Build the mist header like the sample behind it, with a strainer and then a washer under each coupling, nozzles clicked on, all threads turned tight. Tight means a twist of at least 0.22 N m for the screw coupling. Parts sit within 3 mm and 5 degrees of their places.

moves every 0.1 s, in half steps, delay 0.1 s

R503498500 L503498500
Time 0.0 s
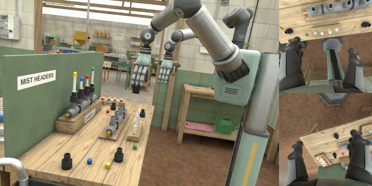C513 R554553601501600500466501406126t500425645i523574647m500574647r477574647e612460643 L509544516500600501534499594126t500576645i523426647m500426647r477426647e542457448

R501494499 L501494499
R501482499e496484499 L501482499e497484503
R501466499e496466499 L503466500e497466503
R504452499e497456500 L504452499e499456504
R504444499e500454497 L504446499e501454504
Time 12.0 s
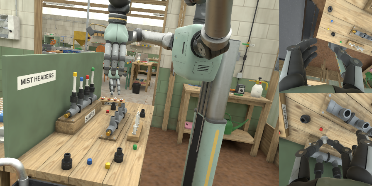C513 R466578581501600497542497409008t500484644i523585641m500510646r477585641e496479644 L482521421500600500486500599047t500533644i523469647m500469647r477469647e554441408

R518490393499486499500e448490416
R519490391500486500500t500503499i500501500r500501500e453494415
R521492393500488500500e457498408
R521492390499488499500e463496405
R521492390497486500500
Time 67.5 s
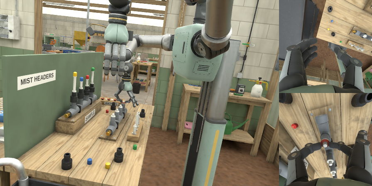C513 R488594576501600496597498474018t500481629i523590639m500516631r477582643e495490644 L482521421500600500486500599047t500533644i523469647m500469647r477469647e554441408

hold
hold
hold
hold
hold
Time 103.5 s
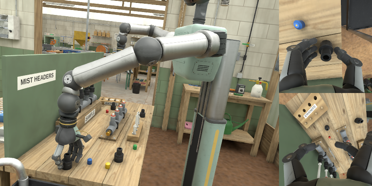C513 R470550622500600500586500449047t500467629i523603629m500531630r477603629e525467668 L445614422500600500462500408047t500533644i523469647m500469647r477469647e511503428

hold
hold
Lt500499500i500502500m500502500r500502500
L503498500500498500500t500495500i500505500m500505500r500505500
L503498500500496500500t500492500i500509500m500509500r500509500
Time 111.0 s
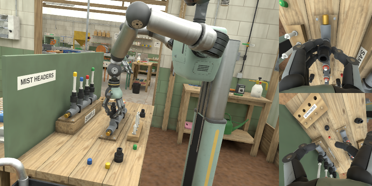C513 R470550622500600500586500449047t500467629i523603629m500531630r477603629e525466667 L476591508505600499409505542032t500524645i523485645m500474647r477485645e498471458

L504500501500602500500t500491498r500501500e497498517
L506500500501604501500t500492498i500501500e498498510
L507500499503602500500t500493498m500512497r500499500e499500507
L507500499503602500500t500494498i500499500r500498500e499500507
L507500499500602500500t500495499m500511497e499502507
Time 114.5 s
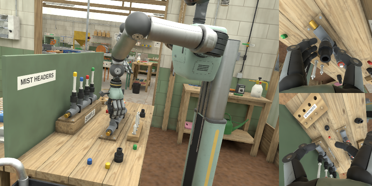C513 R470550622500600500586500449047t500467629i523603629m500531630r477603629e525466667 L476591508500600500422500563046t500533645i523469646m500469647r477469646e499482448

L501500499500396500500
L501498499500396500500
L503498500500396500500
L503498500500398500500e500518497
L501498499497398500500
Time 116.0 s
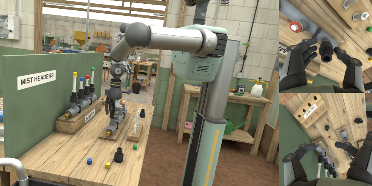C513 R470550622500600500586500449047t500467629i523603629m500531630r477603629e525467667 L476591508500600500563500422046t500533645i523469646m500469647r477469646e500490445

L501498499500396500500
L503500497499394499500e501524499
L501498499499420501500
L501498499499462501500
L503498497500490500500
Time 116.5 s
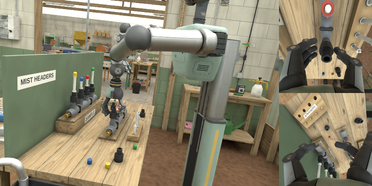C513 R470550622500600500586500449047t500467629i523603629m500531630r477603629e525466667 L476591508500600500599500487046t500533645i523469646m500469647r477469646e501493445

hold
hold
L504498499500504500500t500497500i500503500m500503500r500503500
L506498497500508500500t500494500i500507500m500507500r500506500
L507498496500514500500t500490500i500510500m500510500r500510500
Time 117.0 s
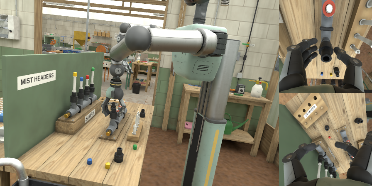C513 R470550622500600500586500449047t500467629i523603629m500531630r477603629e525466667 L476591508500600500599500485042t500531645i523472646m500471647r477471646e501493445

L507500496501518501500i500506500m500507500r500507500
L507500496501526501500t500492498i500503499m500504499r500503499
L507500496500538500500t500480492i500508497m500512496r500508497
L506500494500564500500t500469484i500515494m500521492r500514494e496482507
L503498494500590500500t500470484i500515495m500524492r500514495e494476508
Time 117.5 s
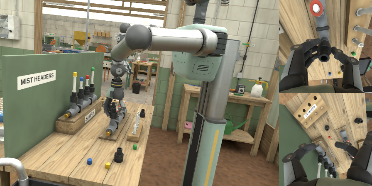C513 R470550622500600500586500449047t500467629i523603629m500531630r477603629e525466667 L477591507500600500587500452032t500521643i523483644m500471647r477484644e501491444

L499498496500600500500t500469484i500514495m500531490r500513496
L497498497501602499500m500532489r500508499e496476510
L497498497501604499500m500533489r500506499
L499498499500604500500i500512496
L499498499500602500500
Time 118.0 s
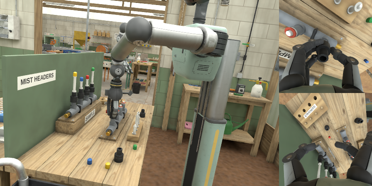C513 R470550622500600500586500449047t500467629i523603629m500531630r477603629e525466667 L476591506500600500511500401031t500520643i523486644m500471647r477489643e500485445

L500498500500604500500t500472486i500510496m500532489r500505498e494472523
L500498500500604500500t500477490i500507498m500528491r500501500
L500498500500606500500t500479491i500506498
L503498500500604500500t500480492i500505498m500527492
L503500500500604500500e496474527
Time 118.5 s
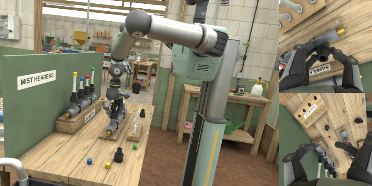C513 R470550622500600500586500449047t500467629i523603629m500531630r477603629e525466667 L475591507500600500424501435031t500520643i523486644m500471647r477488643e499478449

L503500500500604500500t500476489i500507497m500528491r500503499
L503500500500602500500t500472487i500509497m500530490r500505498
L504500499500604500500t500469484i500511496m500532489r500507497e498472524
L506500500501606501500i500510496e498482518
L507500499501604501500t500469484i500511496m500533488r500508497e498494513
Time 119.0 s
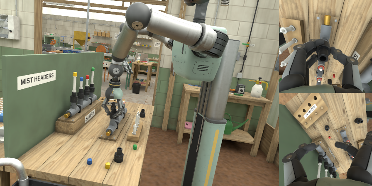C513 R470550622500600500586500449047t500467629i523603629m500531630r477603629e525467667 L475591508500600500404500526031t500520643i523487644m500471647r477489643e499471455

L507500499500604500500i500510496e499502504
L507500499500604500500e499502504
L509500497500604500500t500470486i500509497r500506498e499504501
L509500497501602501500e500502497
L507500496503604500500e500496503
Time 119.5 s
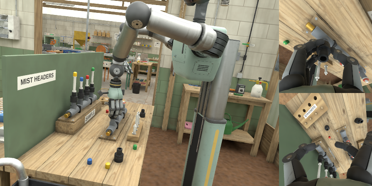C513 R470550622500600500586500449047t500467629i523603629m500531630r477603629e525467667 L476591509500600500467500594031t500520643i523488644m500472647r477489643e499471456

L509500494501604499500t500471486i500508497m500531489e500498503
L509500494500602500500t500472486i500507497r500505498e499510499
L509500494500604500500t500473487e499508499
L507500493503604500500t500474488i500506498m500530490e501488504
L507500493503604500500r500504499e501478516
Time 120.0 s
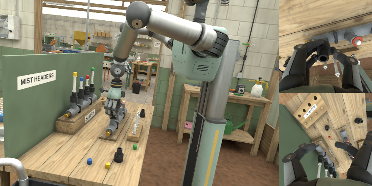C513 R470550622500600500586500449047t500467629i523603629m500531630r477603629e525466667 L477591509500600500560500580031t500520644i523487644m500472647r477489643e499469457

L507500493500596500500
L504500493500560500500
L504500493500522500500
Lt500475489m500530490r500504498
hold
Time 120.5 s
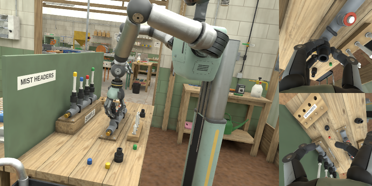C513 R470550622500600500586500449047t500467629i523603629m500531630r477603629e525466667 L477591508499600500590501544031t500520644i523487644m500472647r477489644e499465459

Lt500481493i500505498m500523494r500503499
L503500494500496500500t500494498i500502500m500508499r500501500
L500500494499492499500t500501500i500499500m500499500r500499500
L499500493499490499500
L499502493500490500500i500499500m500499500r500499500
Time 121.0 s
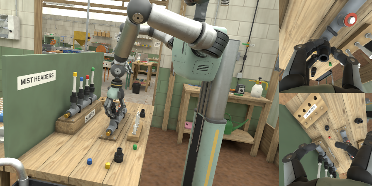C513 R470550622500600500586500449047t500467629i523603629m500531630r477603629e525466667 L477591508500600500588500547035t500523644i523487644m500470647r477488644e499466459

L497502491500488500500t500500499i500498500m500499500r500498500
L497500491500484500500t500502500i500495501m500497500r500495501
L497500491500474500500t500506500i500486502m500494500r500486502
L499500493499460501500t500509500i500479502m500494499r500479502
L501500496499432501500t500510500i500484501m500497499r500485502
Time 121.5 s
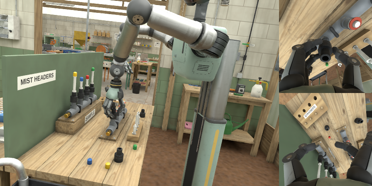C513 R470550622500600500586500449047t500467629i523603629m500531630r477603629e525466667 L476591507500600500577500564046t500529644i523476646m500466647r477477645e499468457

L503500497500408500500t500509500i500492500m500500499
L503498497500398500500t500502501i500499501m500502500r500498501
L503498500499396501500t500499500m500502500
L503498500499396501500t500497500m500503500
L501498499499396501500t500498500m500503500e500526489
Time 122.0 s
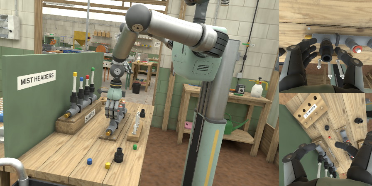C513 R470550622500600500586500449047t500467629i523603629m500531630r477603629e525466667 L476591507500600500494500600050t500534645i523469647m500467647r477469646e499475451

L501498499500398500500
L503498500500396500500
L504500499500396500500
L503500500500396500500
L503498500497396500500e499520499
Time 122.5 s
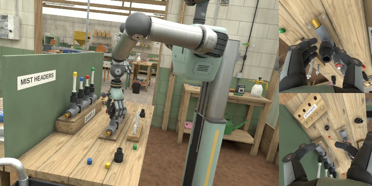C513 R470550622500600500586500449047t500467629i523603629m500531630r477603629e525467667 L476591507500600501414500552047t500533645i523469647m500469647r477469646e500483447

L503498500497396500500
L503498500500396500500
L503500500500398500500
L501498499500398500500
L501498499500396500500e503520494
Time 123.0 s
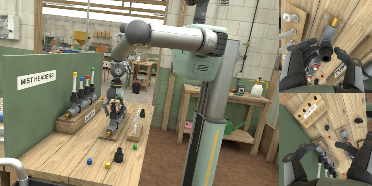C513 R470550622500600500586500449047t500467629i523603629m500531630r477603629e525466667 L477591508500600500409500459047t500533645i523469647m500469647r477469646e500490445

L501498499499394501500e497500506
L500498500499396501500e499500504
L501498501500396500500e499494504
L501500499500396500500e499494504
L501498499500396500500
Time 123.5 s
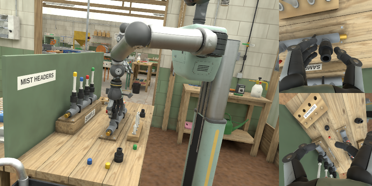C513 R470550622500600500586500449047t500467629i523603629m500531630r477603629e525467667 L476591508500600500485500401047t500533645i523469647m500469647r477469646e500489446

L503500497500398500500e497504503
L503498497500396500500e497498503
Re497492497 L501498499500398500500e500504503
L500498497500396500500e497498503
L501498499500396500500
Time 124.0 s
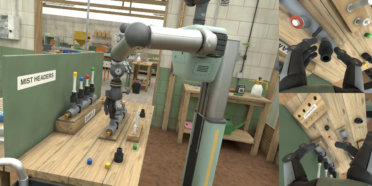C513 R470550622500600500586500449047t500467629i523603629m500531630r477603629e525466667 L476591508500600500573500432047t500533645i523469647m500469647r477469646e500489445

L503500497500396500500e501518499
Re496494499 L501498496500404500500
L503500497500440500500
L504500499500480500500
hold
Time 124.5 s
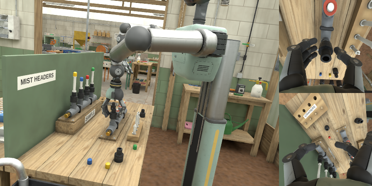C513 R470550621500600500586500449047t500467629i523603629m500531630r477603629e525466667 L476591507500600500600500491047t500533645i523469647m500469647r477469646e501493444

hold
L503498497500504500500t500499500i500503499m500502500r500501500
L506500497500508500500t500495500i500506499m500505500r500505500
L506500497500514500500t500492500i500509500m500508500r500508500
L506498497500518500500t500489500i500510500m500511500r500511500
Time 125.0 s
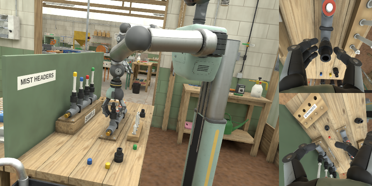C513 R470550622500600500586500449047t500467629i523603629m500531630r477603629e525466667 L477591507500600500599500485039t500530645i523474646m500473647r477473646e501493444

L506498497501526501500t500490500i500504500m500505500r500505500
L509500497501538501500t500496500i500504500m500499499r500505500e499488501
L507500496500564500500t500495498i500503499m500506498r500502499e499480504
L503500494500590500500t500482493i500510497m500517496r500510497e496480507
L501500496500602500500t500470485i500516494m500525492r500516494
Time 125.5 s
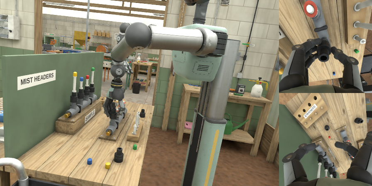C513 R470550622500600500586500449047t500467629i523603629m500531630r477603629e525466667 L477591507500600500579500439032t500522644i523482646m500472647r477482646e501489444

L501498496501604499500t500468483i500517494m500528491r500516494
L500498497501604499500t500469483i500516494m500531490r500512496e496474510
L500498497500604500500t500470485i500514495r500509497
L501498499500604500500t500472486i500513495m500530490r500507498
L501498499500602500500t500473487m500529491r500506498e496474518
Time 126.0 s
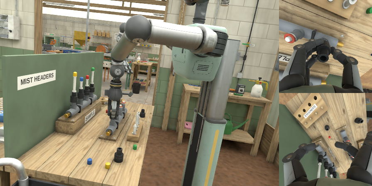C513 R470550622500600500586500449047t500467629i523603629m500531630r477603629e525466667 L476592506500600500493500400030t500520643i523486645m500472647r477489644e500483446

L501498499500602500500t500475488i500511496m500528491r500505498
L501498499500606500500t500476489m500527491
L503498500500606500500t500477489i500510496r500504498e496474524
L504498499500604500500t500477490m500526492
L504498499500604500500
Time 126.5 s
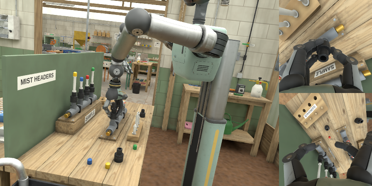C513 R470550622500600500586500449047t500467629i523603629m500531630r477603629e525466667 L475591507500600500414500449030t500520644i523485645m500472647r477488644e499476451

L504500499500604500500e497472525
L504500499500604500500t500477490i500509497r500504499
L504500499500604500500e497492517
L506500497501606501500
L506500497501604501500t500478491r500503499e499504504
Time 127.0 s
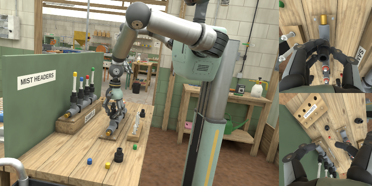C513 R470550622500600500586500449047t500467629i523603629m500531630r477603629e525466667 L475591509500600500410500543030t500520644i523486645m500472647r477489644e499471456

L506500497500604500500
L506500497500602500500t500479491i500508497m500524493r500502499e499504501
L507500496501604501500i500507497
L507500496501606501500t500480492i500507498m500523493e500504497
L507500496500606500500i500506498r500501499e499506501
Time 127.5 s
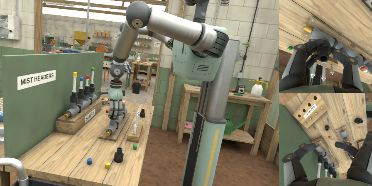C513 R470550622500600500586500449047t500467629i523603629m500531630r477603629e525466667 L476592509500600500486500599031t500521644i523486645m500473647r477489644e499470456

L507500496500604500500e499510499
L506500494501604499500e500502497
L506500494501604499500e500502497
L506500494501606501500e500494506
L506500494501598501500
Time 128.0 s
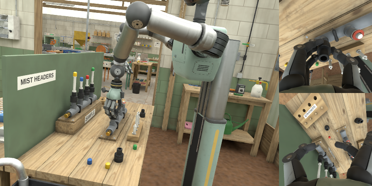C513 R470550622500600500586500449047t500467629i523603629m500531630r477603629e525466667 L477592508500600500574500567031t500521644i523486645m500473647r477488644e499470456

L506500494501562499500
hold
hold
hold
L503500497500496500500t500490497i500504499m500512498r500501500
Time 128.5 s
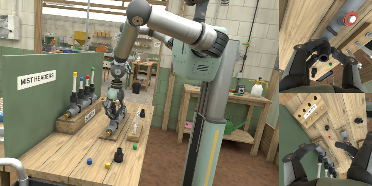C513 R470550622500600500586500449047t500467629i523603629m500531630r477603629e525466667 L477592508500600500589500545031t500521644i523485645m500472647r477488644e499468457

L501500496500494500500t500499500i500501500m500501500r500500501
L499500496500492500500t500501500i500499500m500499500r500499500
L497500494500490500500i500499500
L497500494500488500500t500500499i500498500m500499500r500498500
L497500494500484500500t500500499m500499500r500498500
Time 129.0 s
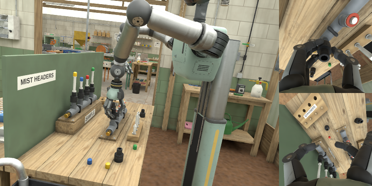C513 R470550622500600500586500449047t500467629i523603629m500531630r477603629e525466667 L477592508500600500586500550035t500524645i523485645m500471648r477487644e499469457

L497500494500474500500t500503499i500493500m500495499r500494500
L499500496499460501500t500508500i500484501m500493500r500486502
L500498497499432501500t500510500i500481500m500494499r500485502
L500498500500408500500t500509501i500489501m500498500r500488502
L501498499500398500500t500504500i500497500m500501499r500493501
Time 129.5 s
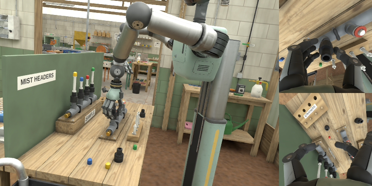C513 R470550622500600500586500449047t500467629i523603629m500531630r477603629e525466667 L476592507500600500551500586051t500533644i523468646m500465647r477473646e499473453

L504498499499396501500t500500501m500503500
L504498499499394501500t500498500m500503500
L503500500500396500500m500503500
L501500499500396500500e500524494
L501498499499396499500
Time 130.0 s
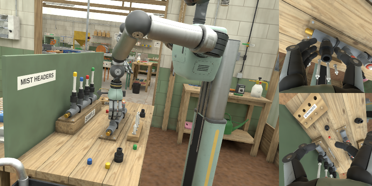C513 R470550622500600500586500449047t500467629i523603629m500531630r477603629e525466667 L477592507500600500457500590047t500533645i523469646m500468647r477470646e499480449

L503498500500396500500
L503498500499394501500
L504498499499394501500
L501498499500396500500
L501500499500396500500
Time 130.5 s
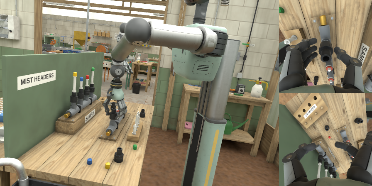C513 R470550622500600500586500449047t500467629i523603629m500531630r477603629e525466667 L477592507500600500401500514047t500533645i523469646m500469647r477470646e500488446

L501500499500396500500e501522496
L503498500500394500500e500512500
L503498500499396499500e497498508
Re496498499 L501498501499396499500
L503500500500396500500e496498507
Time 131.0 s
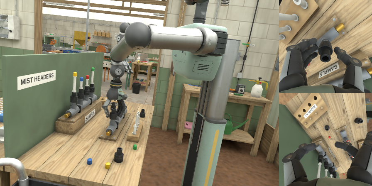C513 R470550622500600500586500449047t500467629i523603629m500531630r477603629e525466667 L476592508500600500433500426047t500533645i523469646m500469647r477470646e500491445

L503500497500396500500
L499494499499396501500e499500504
L503500497500396500500e496496507
L501498499500394500500
L501498499500396500500e500500500
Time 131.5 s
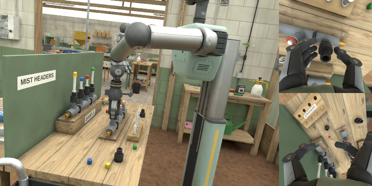C513 R470550622500600500586500449047t500467629i523603629m500531630r477603629e525466667 L476592508500600500524500403047t500533645i523469646m500469647r477470646e500491445

L501498499500396500500e497496506
L501498499500396500500
L503500497500394500500e500500500
L503502497500396500500
L501496499500404500500e500512500
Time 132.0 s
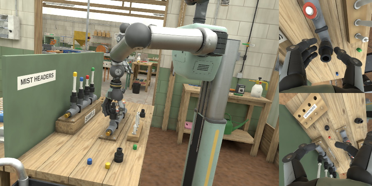C513 R470550622500600500586500449047t500467629i523603629m500531630r477603629e525466667 L476592508500600500594500466047t500533645i523469646m500469647r477470646e500491445

L503498497500438500500
hold
hold
L501498499500500500500
Lt500498500i500501500m500502500r500501500
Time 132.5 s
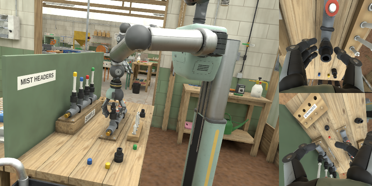C513 R470550622500600500586500449047t500467629i523603629m500531630r477603629e525466667 L476592507500600500600500493047t500533645i523469646m500469647r477470646e501492444

L504498499500504500500t500495500i500505500m500505500r500505500
L506498497500508500500t500492500i500508500m500508500r500508500
L506498497500514500500t500489500i500510500m500511500r500511500
L506498497500518500500t500495500i500504500m500503500r500503500
L509498497500526500500t500491497i500503499m500505498r500503499
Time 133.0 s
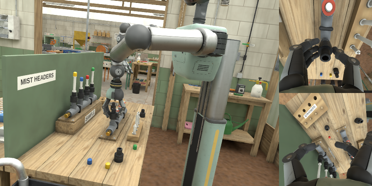C513 R470550622500600500586500449047t500467629i523603629m500531630r477603629e525466667 L477592507500600500599500484034t500526645i523477646m500474647r477479646e501492444

L507500496500538500500t500478490i500508497m500513495r500508496
L504500496500564500500t500467483i500515494m500523492r500516494e496484507
L501498496500590500500t500470484i500514495m500524492
L499496496501602501500t500470484i500514496m500531490r500512496e497472508
L499498496501604499500t500470484m500532489r500508498
